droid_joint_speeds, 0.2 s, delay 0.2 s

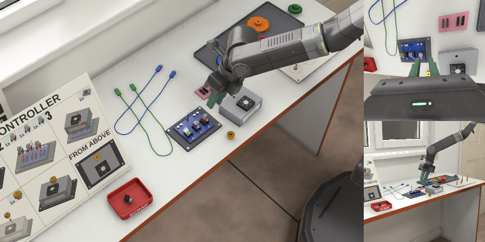R joints -33 37 81 5 47 -139, 566 272 828, 19 20 -96, -17 -96 -24, 22. Torso joints 305. Camera 64 1062 1980, 37 -47 -80, -79 -61 0

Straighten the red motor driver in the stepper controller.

[0.06, 0.10, -0.08, 0.25, 0.05, -0.20, 0.80, 0.000]
